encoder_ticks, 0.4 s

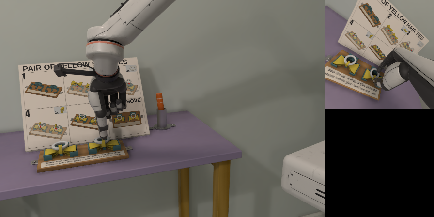R joints -39 41 86 -62 48 80, 673 360 74, 0 0 -100, 95 -32 0, 9, tips 21 43 177, 25 88 178, 5 59 105, -14 57 94, -30 56 85. Torso joints 527. Base. Camera -153 652 393, 82 -50 -29, -53 -85 -3
1609,2518,3032,1337,2599,2955,9,21,43,177,25,88,178,5,59,105,-14,57,94,-30,56,85,527,0,0,2048

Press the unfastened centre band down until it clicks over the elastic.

1609,2519,3032,1337,2599,2955,7,21,46,177,23,88,178,8,61,106,-14,57,93,-30,56,85,527,0,0,2048
